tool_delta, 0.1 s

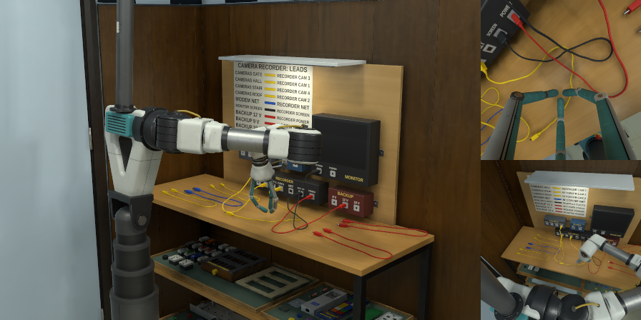R 96 671 2092, 16 94 31, -41 35 -84, 10, tips 0 -13 199, 10 5 198, -10 5 198. Base. Camera 717, 0 23 97, 100 1 0

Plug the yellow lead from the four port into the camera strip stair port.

R487500491507492482504t500499500i502501501m497502500 B500500500
